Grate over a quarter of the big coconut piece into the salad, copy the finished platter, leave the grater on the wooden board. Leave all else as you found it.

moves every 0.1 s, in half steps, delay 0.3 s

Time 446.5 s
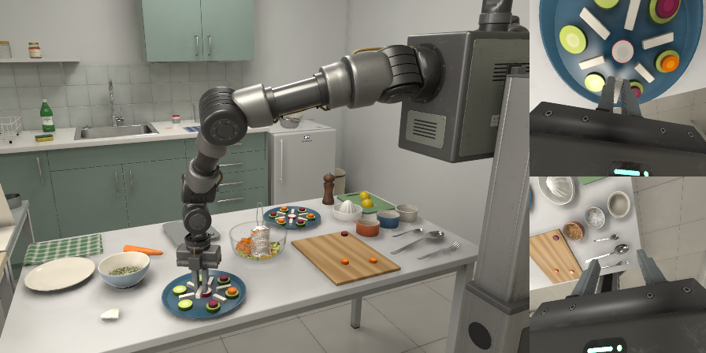C517 R650576626500600500593500537060e706484617 L459655492500600500599500487012e481531468

L500534500500500500507
L500520500
L502506499
hold
hold
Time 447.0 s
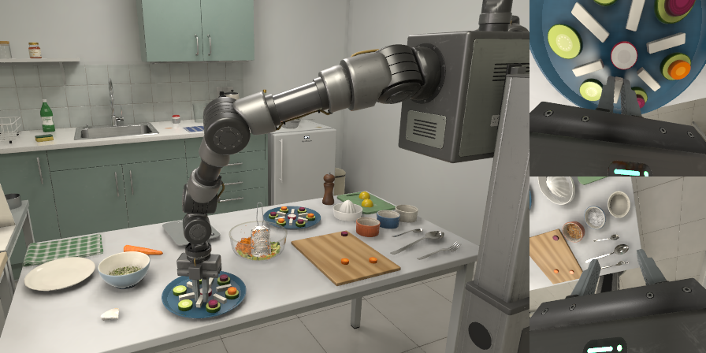C517 R650576626500600500593500537060e706484617 L459662492501600500599499487012e482538473

hold
hold
hold
hold
hold
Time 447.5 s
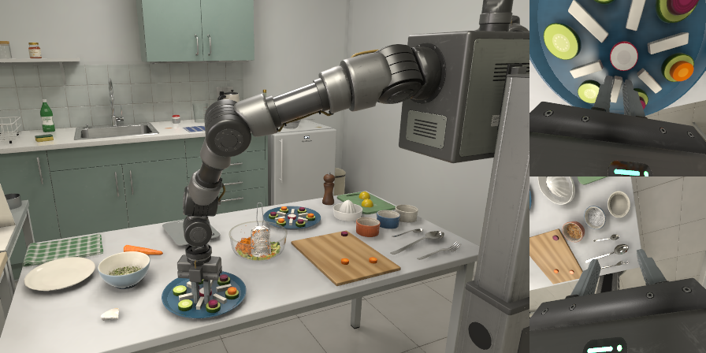C517 R650576626500600500593500537060e706484617 L459664492500600500599500487019e483539473

L511468507500498500500
L527440514500496500500
L557442527500492500500
L586460540500490500500e494468490
L598472548500488500500
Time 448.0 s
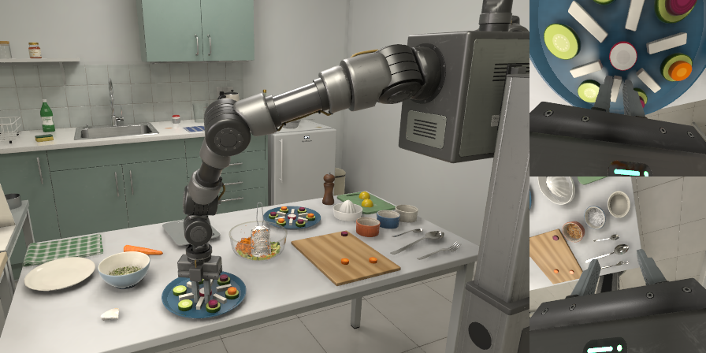C517 R650576626500600500593500537060e706484617 L459661493500600500599500488019e482537472

L600480549500490500503
L602486550499488498500
L600488549499486498505
L601490548500484500500
L601492548500484500503
